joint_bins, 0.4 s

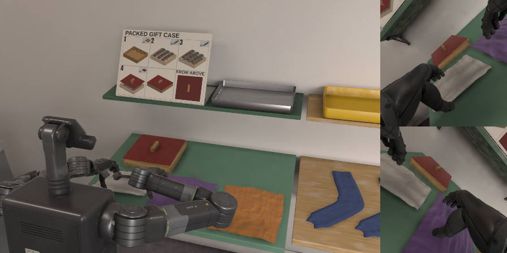R joints 78 42 -70 140 29 -99 76, 454 -109 833, 24 0 -97, 97 11 24, 75, tips 15 1 125, 21 91 126, 4 92 125, -12 92 122, -28 93 108. L joints 66 33 -59 139 22 -107 65, 455 92 833, 25 0 -97, -96 11 -24, 75, tips 15 -1 124, 21 -92 125, 4 -92 125, -13 -92 122, -28 -94 108. Torso joints 152. Base. Camera -592 -656 1788, 81 29 -50, 31 -95 -5

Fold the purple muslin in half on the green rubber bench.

128 126 128 128 128 127 128 202 128 128 128 128 128 128 128 128 128 128 128 128 128 128 128 127 129 129 129 128 129 128 201 128 128 128 128 128 128 128 128 128 128 128 128 128 128 128 128 128 40 128
